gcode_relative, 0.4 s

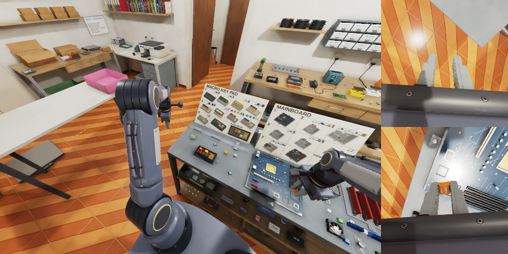R 419 -248 133, 0 -1 -100, 89 47 0, 17. L 460 447 136, 0 0 -100, -83 -56 0, 24. Base. Camera 43 41 695, 60 35 -72, 50 -86 0

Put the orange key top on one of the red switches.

T1 G91 G1 X13.6 Y115.6 Z0.3 A0.0 B0.0 C-7.4 S0.0
T2 G91 G1 X0.1 Y0.6 Z-0.3
